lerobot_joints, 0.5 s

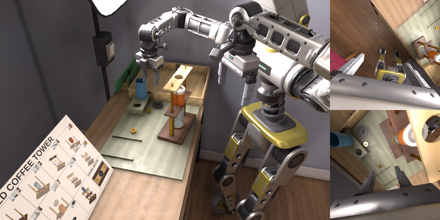R joints 102 61 -94 107 -82 94 -165, 422 -278 1073, 0 1 -100, -51 86 1, 52. L joints 138 41 -98 112 133 -99 72, 313 138 1247, 0 0 -100, 0 -100 0, 110. Torso joints 470. Base. Camera 727 667 1664, -29 -74 -60, -93 37 -1
{"right_j1.pos": 102.1, "right_j2.pos": 61.1, "right_j3.pos": -94.0, "right_j4.pos": 106.8, "right_j5.pos": -82.0, "right_j6.pos": 94.1, "right_j7.pos": -164.9, "right_grip.pos": 48, "left_j1.pos": 138.0, "left_j2.pos": 40.9, "left_j3.pos": -97.7, "left_j4.pos": 112.0, "left_j5.pos": 132.6, "left_j6.pos": -98.8, "left_j7.pos": 72.1, "left_grip.pos": 100, "t1.pos": 469.6, "forward.pos": 0.0, "left.pos": 0.0, "turn_left.pos": 0.0}

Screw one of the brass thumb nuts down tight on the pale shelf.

{"right_j1.pos": 87.9, "right_j2.pos": 50.5, "right_j3.pos": -101.4, "right_j4.pos": 89.0, "right_j5.pos": -91.0, "right_j6.pos": 77.3, "right_j7.pos": -158.4, "right_grip.pos": 48, "left_j1.pos": 138.0, "left_j2.pos": 40.9, "left_j3.pos": -97.7, "left_j4.pos": 112.1, "left_j5.pos": 132.5, "left_j6.pos": -98.8, "left_j7.pos": 72.1, "left_grip.pos": 100, "t1.pos": 469.9, "forward.pos": 0.0, "left.pos": 0.0, "turn_left.pos": 0.0}
